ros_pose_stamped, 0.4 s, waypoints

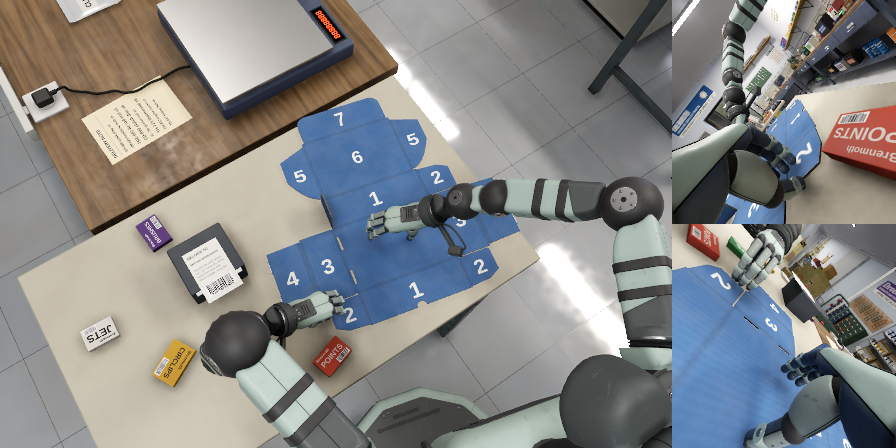R 530 -3 21, 6 15 -99, 31 94 16, 73, tips 13 -3 104, 18 82 105, 3 82 105, -10 82 102. L 409 170 17, 5 -42 -90, -11 90 -43, 14, tips 12 -26 104, 18 -53 105, 3 -53 105, -10 -53 102. Base. Camera 148 282 1210, 35 -14 -93, -32 -95 3
right_pose: {position: {x: 0.5296, y: -0.0032, z: 0.0206}, orientation: {x: 0.161, y: 0.984, z: 0.078, w: 0.019}}
right_gripper: {position: 0.0727}
right_thumb: {thumb_x: 0.0129, thumb_y: -0.0034, thumb_z: 0.1042}
right_index: {index_x: 0.0177, index_y: 0.0818, index_z: 0.1055}
right_middle: {middle_x: 0.0034, middle_y: 0.0819, middle_z: 0.1052}
right_ring: {ring_x: -0.0104, ring_y: 0.0820, ring_z: 0.1022}
left_pose: {position: {x: 0.4092, y: 0.1697, z: 0.0174}, orientation: {x: -0.060, y: 0.974, z: -0.218, w: 0.013}}
left_gripper: {position: 0.0140}
left_thumb: {thumb_x: 0.0124, thumb_y: -0.0262, thumb_z: 0.1039}
left_index: {index_x: 0.0180, index_y: -0.0529, index_z: 0.1049}
left_middle: {middle_x: 0.0034, middle_y: -0.0527, middle_z: 0.1054}
left_ring: {ring_x: -0.0105, ring_y: -0.0532, ring_z: 0.1023}
base: {forward: 0.0000, left: 0.0000, turn_left: 0.000}

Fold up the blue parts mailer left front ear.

right_pose: {position: {x: 0.5276, y: -0.0040, z: 0.0004}, orientation: {x: 0.160, y: 0.982, z: 0.096, w: 0.017}}
right_gripper: {position: 0.0579}
right_thumb: {thumb_x: 0.0137, thumb_y: 0.0095, thumb_z: 0.1055}
right_index: {index_x: 0.0176, index_y: 0.0823, index_z: 0.1056}
right_middle: {middle_x: 0.0034, middle_y: 0.0822, middle_z: 0.1047}
right_ring: {ring_x: -0.0105, ring_y: 0.0816, ring_z: 0.1022}
left_pose: {position: {x: 0.4110, y: 0.1595, z: 0.0172}, orientation: {x: -0.060, y: 0.974, z: -0.218, w: 0.012}}
left_gripper: {position: 0.0168}
left_thumb: {thumb_x: 0.0115, thumb_y: -0.0232, thumb_z: 0.1049}
left_index: {index_x: 0.0177, index_y: -0.0528, index_z: 0.1054}
left_middle: {middle_x: 0.0035, middle_y: -0.0529, middle_z: 0.1054}
